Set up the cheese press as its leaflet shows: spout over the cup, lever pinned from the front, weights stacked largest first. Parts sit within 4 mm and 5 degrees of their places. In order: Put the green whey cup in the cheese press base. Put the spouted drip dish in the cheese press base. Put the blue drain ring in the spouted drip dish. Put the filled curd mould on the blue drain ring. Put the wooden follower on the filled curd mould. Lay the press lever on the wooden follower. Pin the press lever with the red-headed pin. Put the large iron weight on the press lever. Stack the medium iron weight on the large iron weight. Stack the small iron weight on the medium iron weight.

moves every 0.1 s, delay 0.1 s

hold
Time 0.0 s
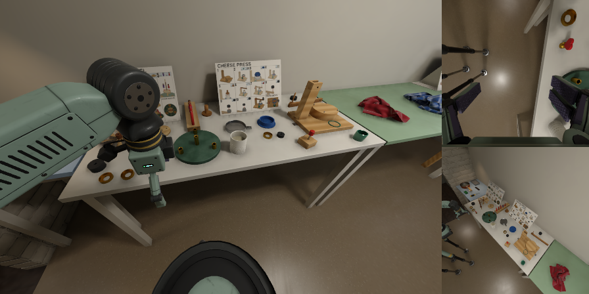C543 R460582306492600505474493596120e417542230 E494543

Re497505503
Re493512509
hold
Re497505504
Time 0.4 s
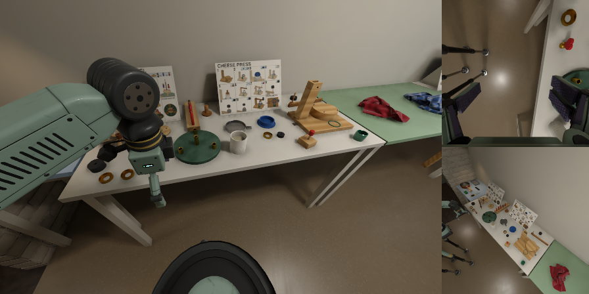C543 R460582306492600505474493596120e415544232 E494543

hold
hold
hold
B500498500
B501495501
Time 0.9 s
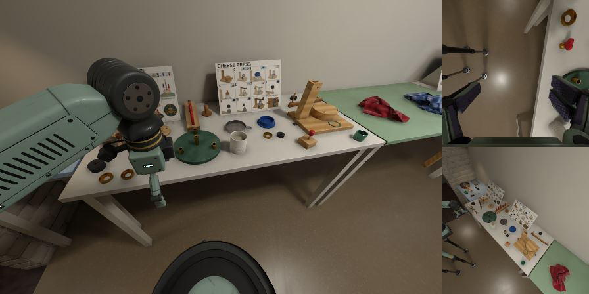C543 R460582306492600505474493596120e415545233 E494543

B503491501
B504487502
B504483502
B505479503
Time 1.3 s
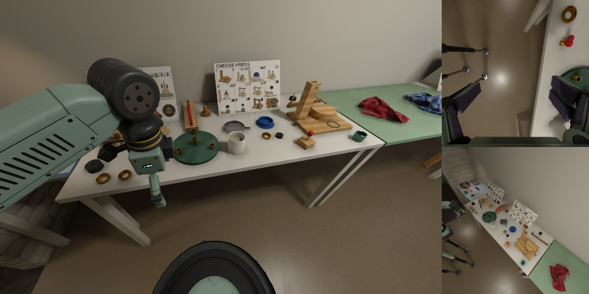C543 R460582306492600505474493596120e415545233 E494543

B506475503
B508472504
B508470504
B509467504
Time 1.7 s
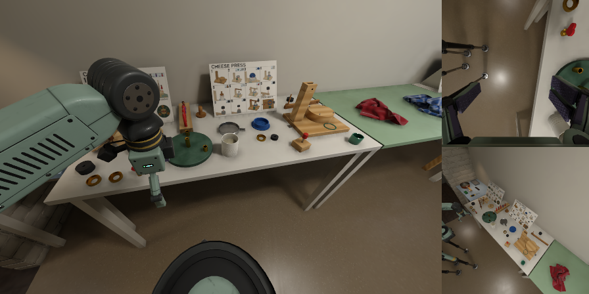C543 R460582306492600505474493596120e414545233 E494543

B509464505
B510462505
B510460505
B511459506
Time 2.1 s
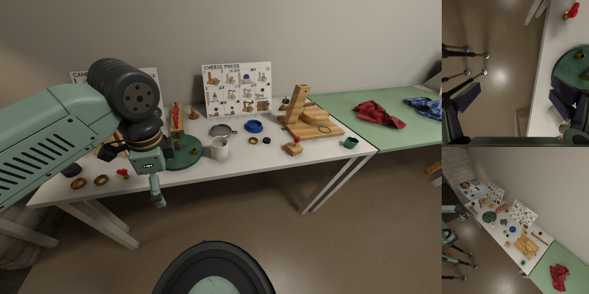C543 R460582306492600505474493596120e415545233 E494543

B511458506
B512456506
B511456506
B512455506
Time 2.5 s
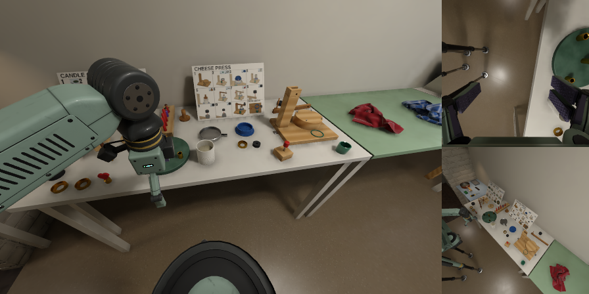C543 R460582306492600505474493596120e414545233 E494543

B511456506
B511457506
B511458506
B511459505
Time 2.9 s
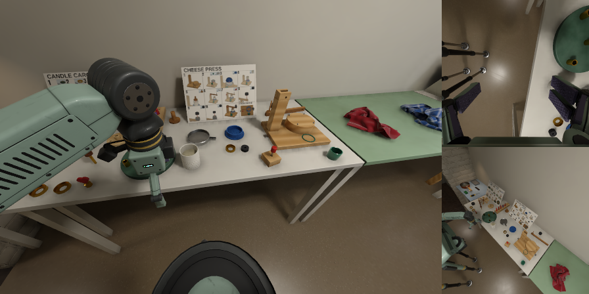C543 R460582306492600505474493596120e415545233 E494543

B511460505
B510463505
B509465505
B508467504
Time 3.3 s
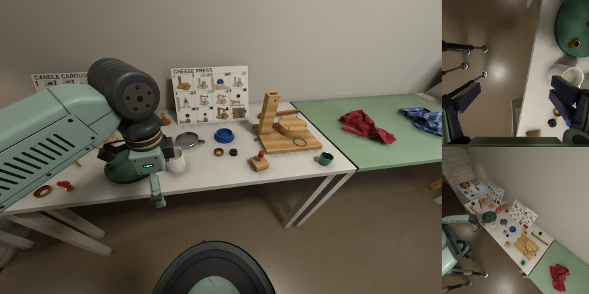C543 R460582306492600505474493596120e414545233 E494543

B507471504
B507474503
B506477503
B505480503
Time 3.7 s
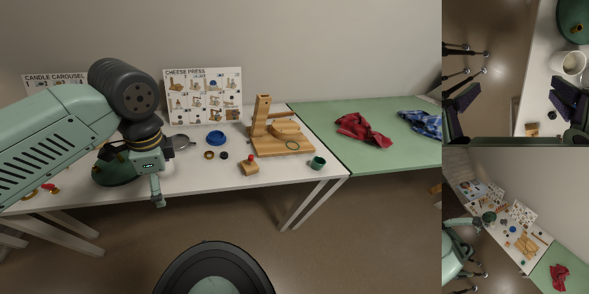C543 R460582306492600505474493596120e415545233 E494543

B504484502
B503488501
B502492501
hold
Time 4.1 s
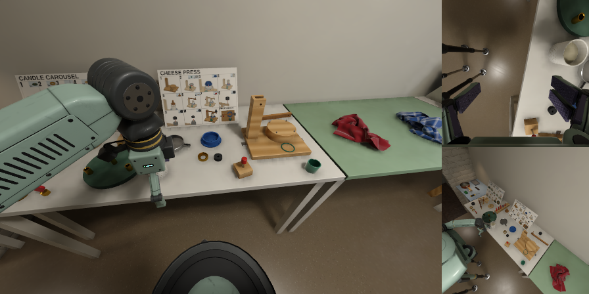C543 R460582306492600504474493596120e414545233 E494543

hold
hold
hold
hold
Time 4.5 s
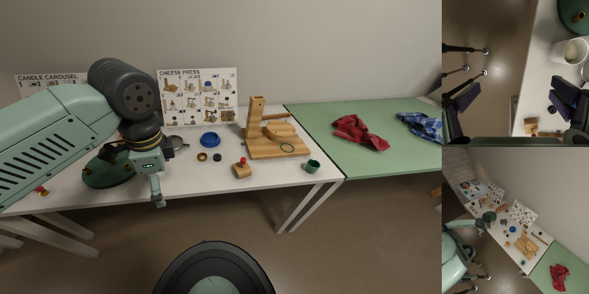C543 R460582306492600505474493596120e415545233 E494543

R510497502501503501460
R521494505501507501460
R534495509502513502460
R544497512503518503460e501490543
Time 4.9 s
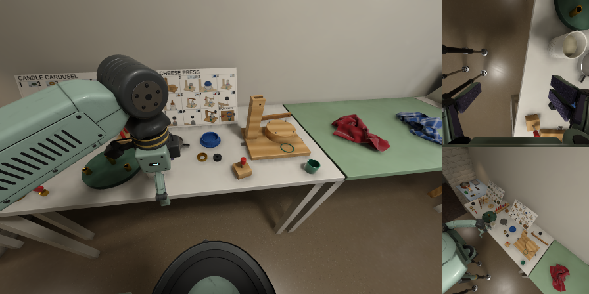C543 R465581307491599506479492597117e415543236 E494543

R553500514504523504464e500495559
R556502515505527504500e506493562
R555503514506529504500e513489557
R551503513506529504500e517488550
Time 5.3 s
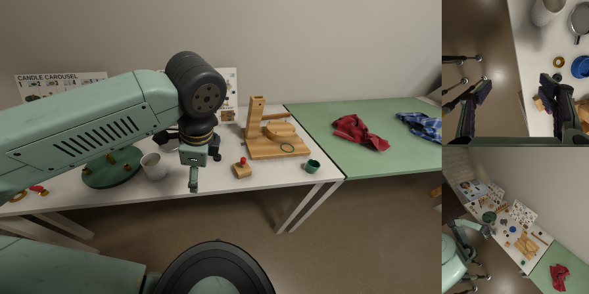C543 R486581313488598515512486598083e417538259 E494543

R548504513505529503500e519492548
R547505513505529504500e520503557
R545505512506529504500e522507555
R546505512506530504500e525511555
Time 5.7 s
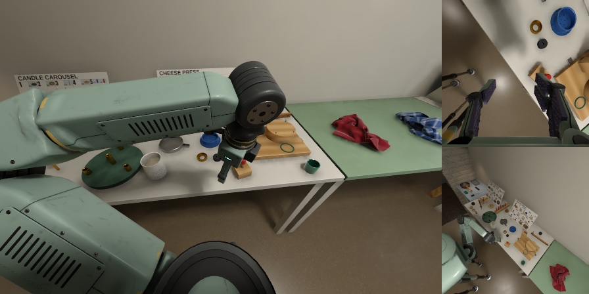C543 R508582318491596527553482583074e426535282 E494543

R544505512505529504500e526514551
R544506512505529504500e527510543
R544506512506529504500e528504533
R544506511506529504500e528505530
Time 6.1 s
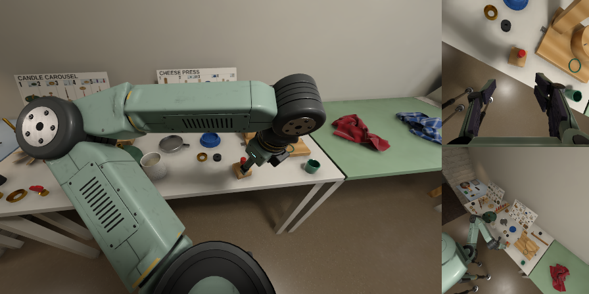C543 R527585323499593537585481550074e438539303 E494543

R544506512506529504500e531519537
R545507513505529503500e531522535
R547509513505530504500e531515528
R547509512506529504500e530509521
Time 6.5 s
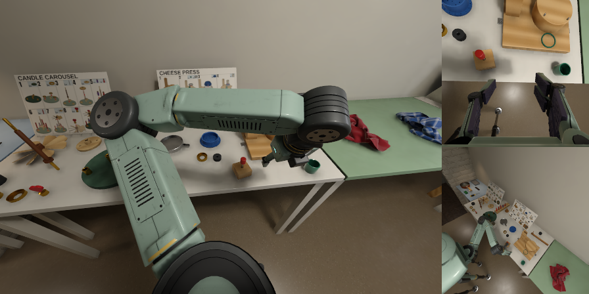C543 R547587328511590542599485507074e452544318 E494543

R550511513506529504500e532510520
R552513514506528503500
R553516515506527503500
R552519515505525503500
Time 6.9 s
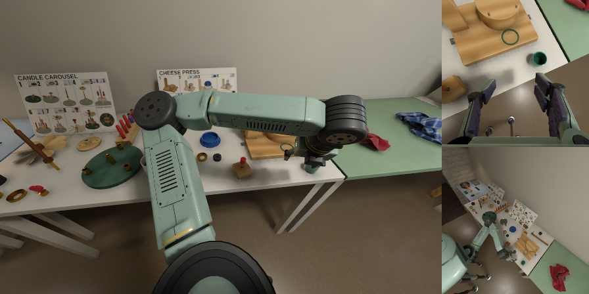C543 R569592333522588542593493465074e467548327 E494543

R542523514504519502500
R530525512503514501500
R518523509502508500500
R508519507
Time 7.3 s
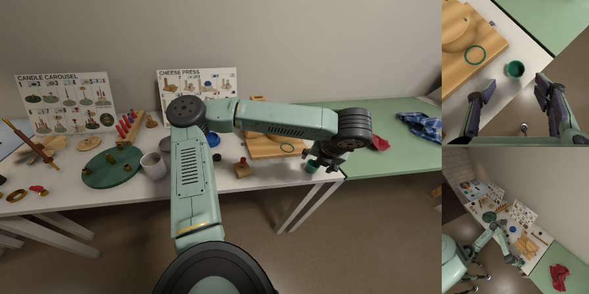C543 R588602339531587539579500438074e480553333 E494543

R502510504
R500503502
R499501501500500500500
hold
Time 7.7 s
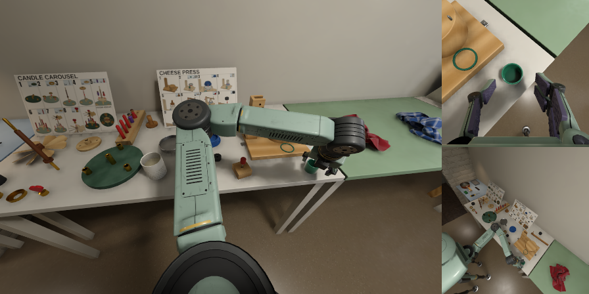C543 R590607340532586539577500436074e482556334 E494543

hold
hold
hold
R500502506
R501506511
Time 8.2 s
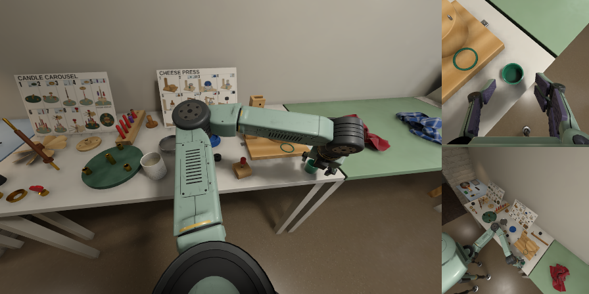C543 R590607341532587539577500436074e481556334 E494543

R504513512
R507517510
R506517508
R505514506500500500464
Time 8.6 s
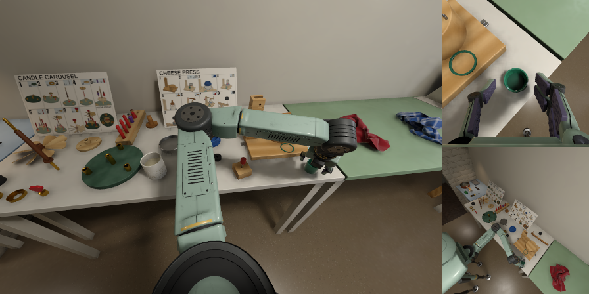C543 R591612345532587539577500436074e482559335 E494543

R503508504
R502503501
hold
hold
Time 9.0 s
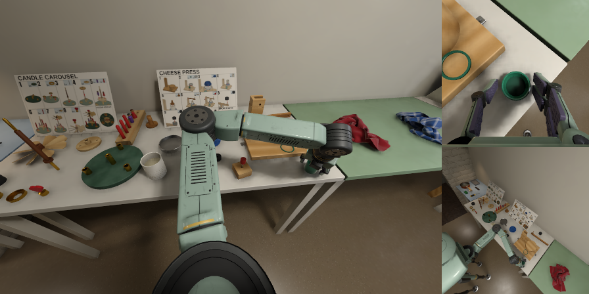C543 R593616347532587538577500436063e484561336 E494543

hold
hold
hold
hold
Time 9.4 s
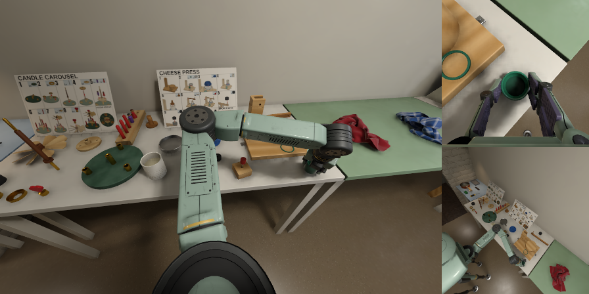C543 R593616347532587539577500436047e484561336 E494543

R499490500
R498478502500499500500
R494466509500496500500
R490460518500493500500
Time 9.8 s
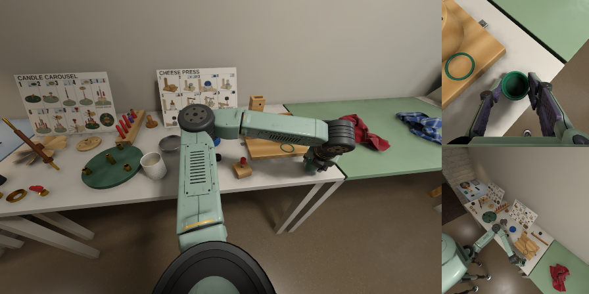C543 R593611347532587539577500437047e483559335 E494543

R482461531500490500500
R476468540500488500500
R472479546500488500500
R473491544500490500500
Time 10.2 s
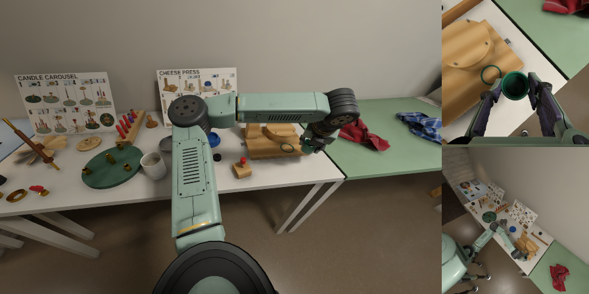C543 R585596360526587542585500448047e479552332 E494543

R480509533501493500500
R490525518501496500500
R496527507
R499520502
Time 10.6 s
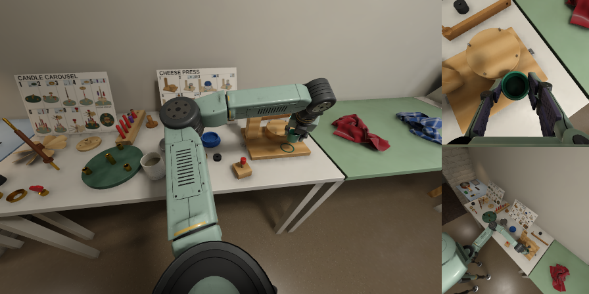C543 R577598374521587545591500458047e475554332 E494543

R500511499
hold
hold
hold
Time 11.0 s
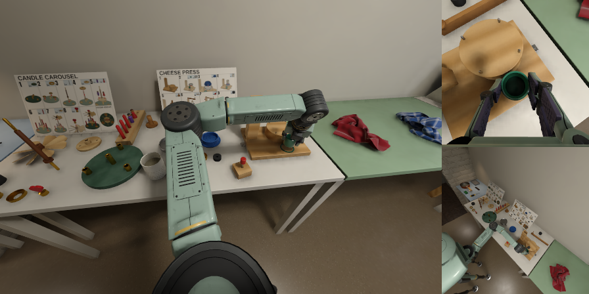C543 R577604374521587545591500458047e474557333 E494543

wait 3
R500501500
R500503500
R500505500
R500506500
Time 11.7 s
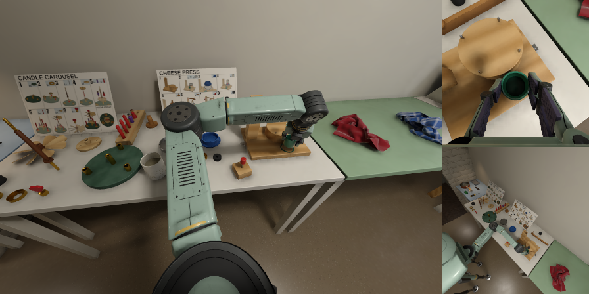C543 R577605374521587545591500458047e474557333 E494543

R499506500500499500500
R499506500
R500505500
R500505500
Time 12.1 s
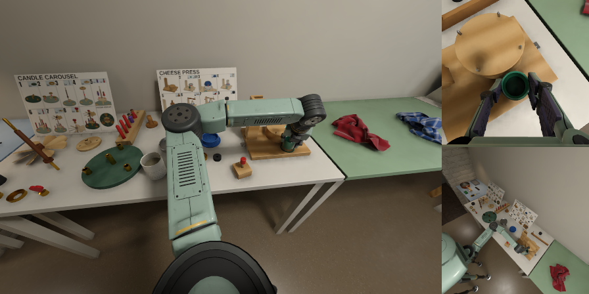C543 R576607374521587545591500459047e474558333 E494543

R500506499
R500506500
R500505500
R500504500
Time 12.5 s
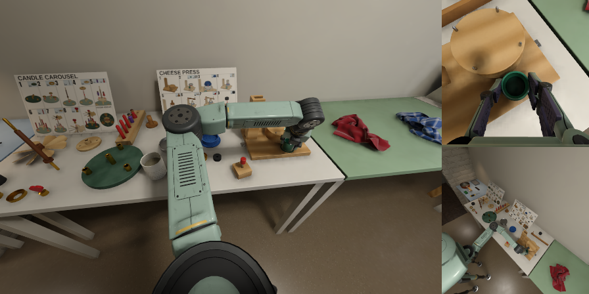C543 R576610374521587545591500459047e474559333 E494543

hold
hold
R500500500
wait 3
R500500500500500500516
hold
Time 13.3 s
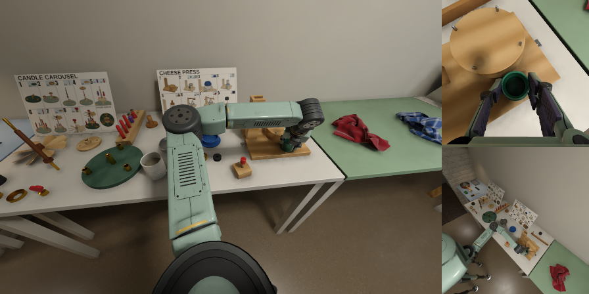C543 R576610374521587545591500459047e474559333 E494543

hold
hold
hold
hold
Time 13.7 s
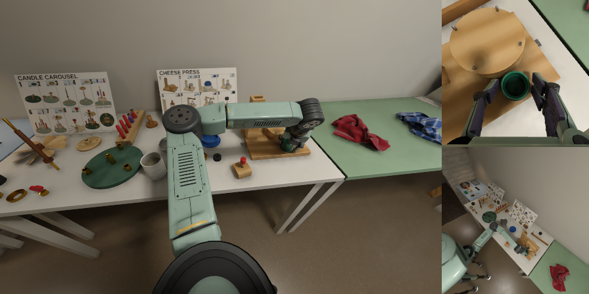C543 R576610374521587545591500459063e474559333 E494543

R500498499
R497491495
R494482489
R492472485
R488465484500498500470
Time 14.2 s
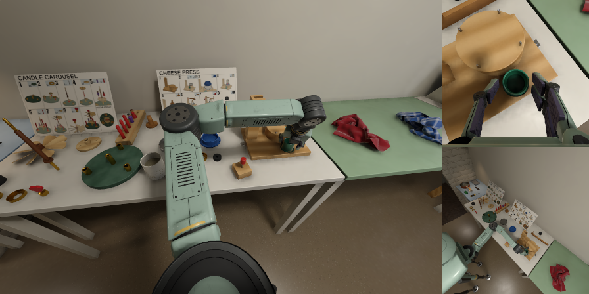C543 R575606372521587545591500459063e473557332 E494543

R475463485499493500500
R461464488499489500500
R450471491499485500500
R443479493498482500500
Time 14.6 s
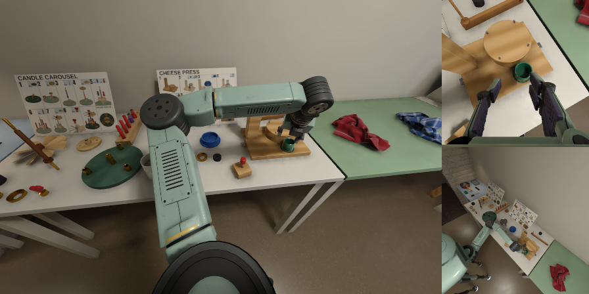C543 R565591365517587547594500467050e465549327 E494543

R440486495498480500500
R440491498498480500500
R439494501498478500500e468498476
R437496504498476500500
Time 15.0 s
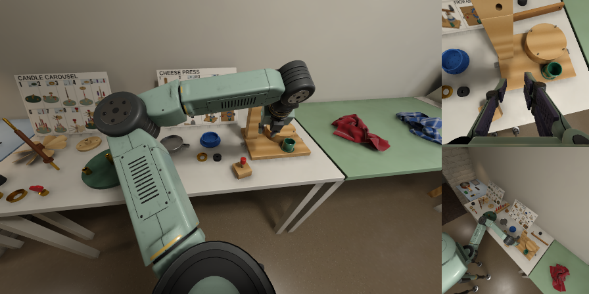C543 R540584363505587548600498494033e449544316 E494543

R436498507498475500500
R438499510498475500500
R439502514498475500500
R441504516499475500500
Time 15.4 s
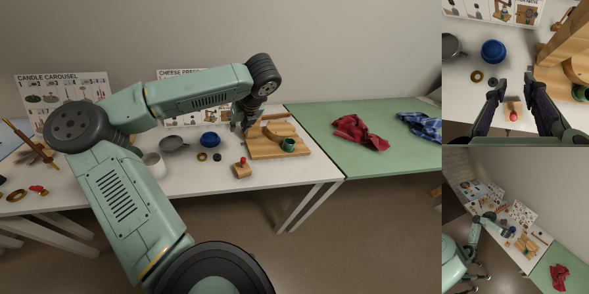C543 R513582366489589545595497530033e437544306 E494543

R441505520499475500500
R442506523498476500500e492504493
R445509525498477500500e495506498
R445512528499477501500e498505501
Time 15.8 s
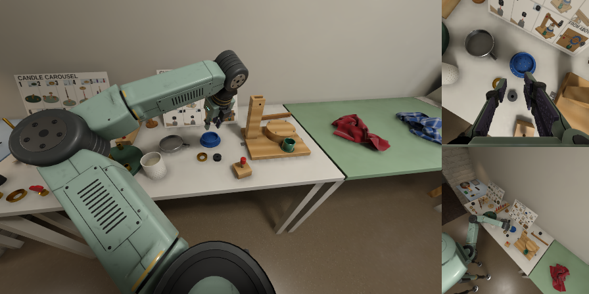C543 R488584374475590536579498561033e432544300 E494543

R449513529499479501500e501506505
R450516531499480500500e503510510
R454522531500483500500
R459526529500485501500
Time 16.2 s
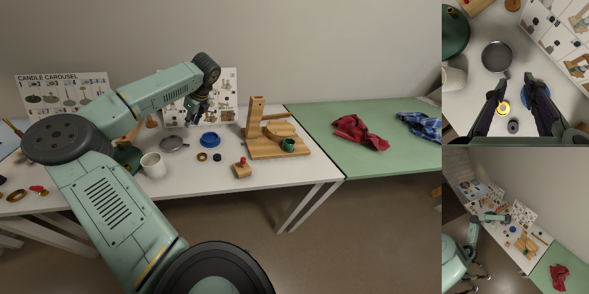C543 R465590387465591523555500584033e432548302 E494543

R469530523500488501500
R480532515501493500500
R488528509501496500500
R494520504
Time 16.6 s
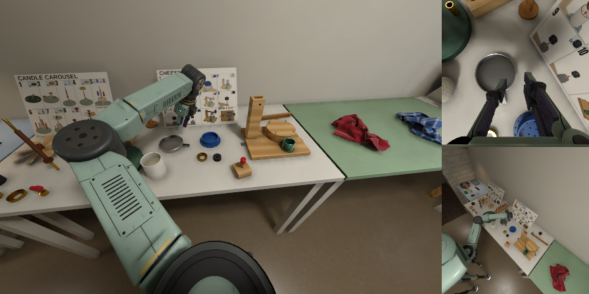C543 R451603397462591516538500592033e433555307 E494543

R499510501
R500503500
hold
hold
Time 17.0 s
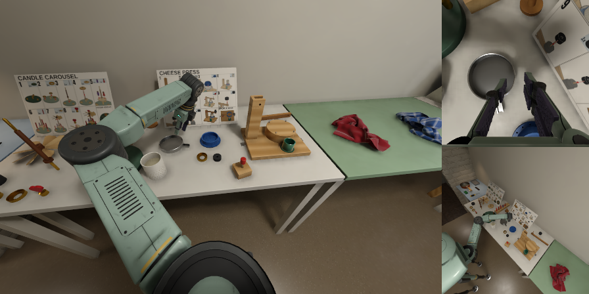C543 R449608398461591516537500593033e433557307 E494543

hold
R497506501
R494512502500499501500
R492516503
R493516503
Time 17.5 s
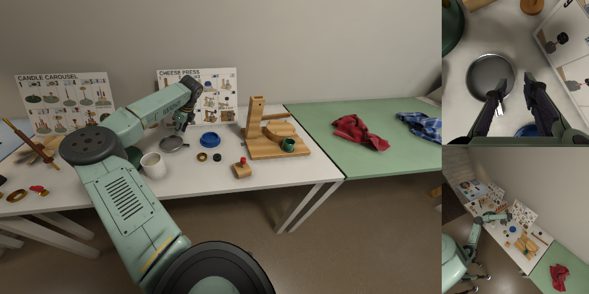C543 R448611398461591515537500593033e432559308 E494543

R494515502
R495511501500500500467
R497506501
R499503500
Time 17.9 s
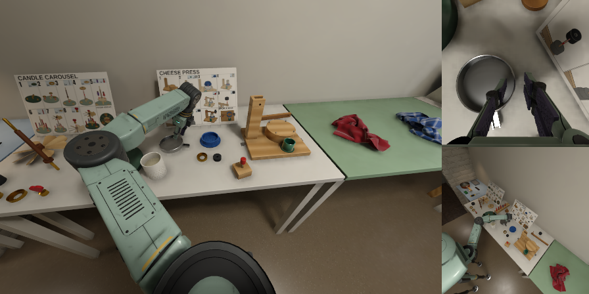C543 R445617399461591515537500593033e432562308 E494543

R500501500
hold
hold
hold
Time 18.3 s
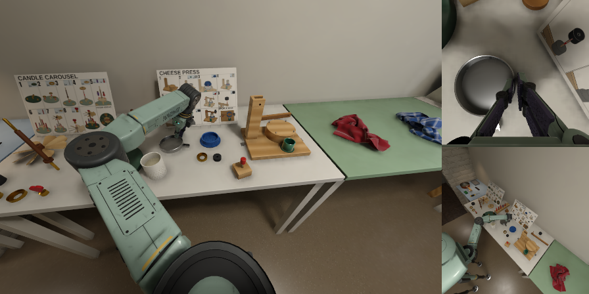C543 R445617399460591515537500593004e431562308 E494543

hold
hold
R501489499
R504477498500501500500
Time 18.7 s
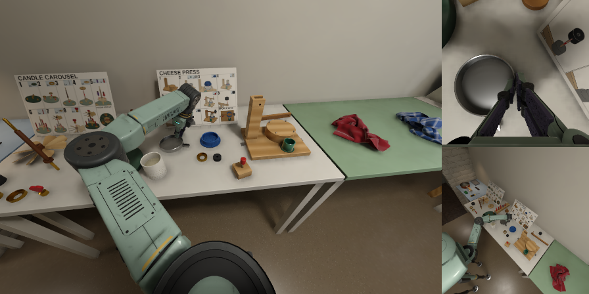C543 R445617399461591515537500593003e431562308 E494543

R512464495500504500500
R521458491500506500500
R533458487500508501500
R542464483499509501500
